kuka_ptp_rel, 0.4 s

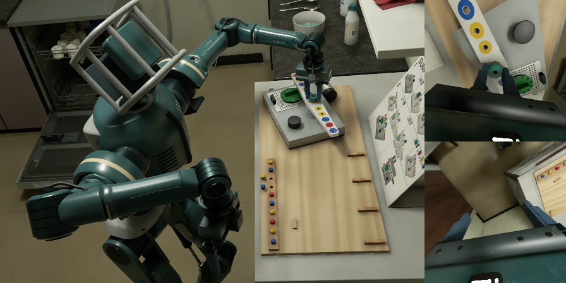R joints -17 131 33 108 -50 87 -144, 381 -292 338, 0 0 -100, 0 100 0, 110. L joints 75 87 -76 95 -91 89 -85, 386 517 134, 0 0 -100, -100 5 0, 29. Torso joints 442. Base. Camera 709 -885 1236, -35 66 -66, 92 36 -13

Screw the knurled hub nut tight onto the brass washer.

L: PTP_REL {A1 -1.99, A2 0.10, A3 2.03, A4 -0.23, A5 0.32, A6 0.13, A7 -50.82}
L: GRIP(20.4)
